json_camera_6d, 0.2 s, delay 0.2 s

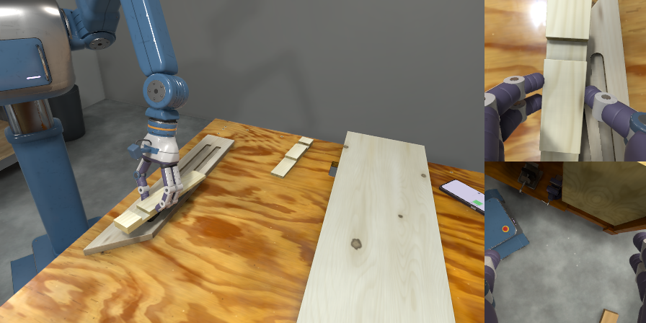R -711 93 408, 37 79 49, 11 48 -87, 126, tips 0 -75 146, 12 74 147, -12 74 147. L -194 83 711, -17 96 23, -85 -26 46, 35, tips 0 25 146, 12 -28 147, -12 -28 146. Camera 532, 4 -84 -53
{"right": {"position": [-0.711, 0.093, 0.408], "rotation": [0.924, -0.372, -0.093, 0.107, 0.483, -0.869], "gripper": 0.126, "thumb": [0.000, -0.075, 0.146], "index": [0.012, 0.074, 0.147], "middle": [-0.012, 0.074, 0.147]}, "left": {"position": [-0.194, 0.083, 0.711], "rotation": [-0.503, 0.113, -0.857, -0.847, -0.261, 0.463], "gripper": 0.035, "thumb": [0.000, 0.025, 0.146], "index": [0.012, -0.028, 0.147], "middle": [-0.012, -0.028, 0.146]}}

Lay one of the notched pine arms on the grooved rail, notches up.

{"right": {"position": [-0.711, 0.093, 0.408], "rotation": [0.924, -0.372, -0.093, 0.107, 0.482, -0.869], "gripper": 0.126, "thumb": [0.000, -0.075, 0.146], "index": [0.012, 0.074, 0.147], "middle": [-0.012, 0.074, 0.147]}, "left": {"position": [-0.230, 0.091, 0.724], "rotation": [-0.378, 0.155, -0.913, -0.916, -0.203, 0.345], "gripper": 0.021, "thumb": [0.000, 0.010, 0.141], "index": [0.012, -0.015, 0.144], "middle": [-0.012, -0.018, 0.144]}}
